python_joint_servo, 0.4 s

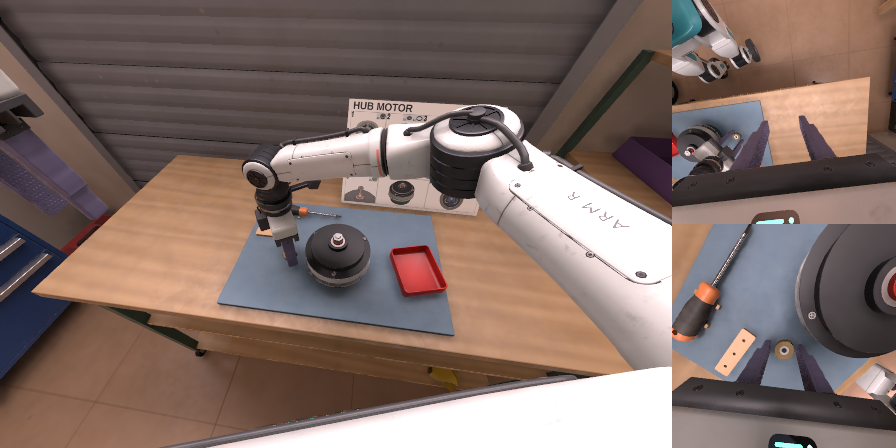R joints 91 -4 -108 65 99 -74 144, 484 61 26, 0 0 -100, -97 -24 0, 48. L joints 112 60 -84 101 106 -112 -151, 420 320 291, 0 0 -100, 27 96 0, 56. Torso joints 383. Base. Head -8 49. Camera 147 -11 509, 65 -9 -75, -14 -99 0
right.servo_j([1.584, -0.074, -1.889, 1.136, 1.723, -1.288, 2.511])
right.gripper.move(0.048)
left.servo_j([1.955, 1.048, -1.474, 1.760, 1.851, -1.949, -2.639])
left.gripper.move(0.056)
torso.move(0.383)
base.move(0.000, 0.000, 0.000)
head.move(-0.143, 0.855)

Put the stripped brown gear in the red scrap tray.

right.servo_j([1.583, -0.077, -1.887, 1.129, 1.725, -1.291, 2.508])
right.gripper.move(0.024)
